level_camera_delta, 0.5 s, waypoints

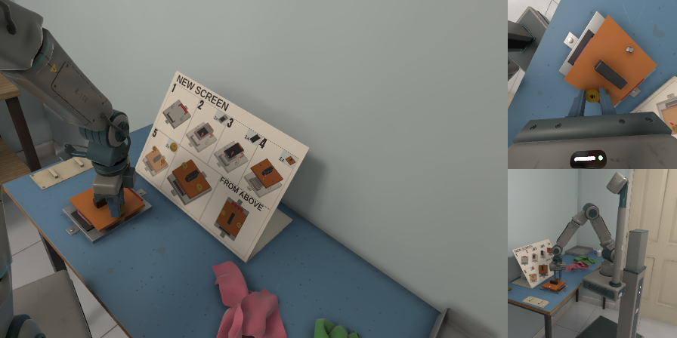R -225 618 544, 0 100 0, -4 0 100, 25. Camera 673, 10 64 76, 99 -15 0

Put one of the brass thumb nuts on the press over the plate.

R499501503500632501492
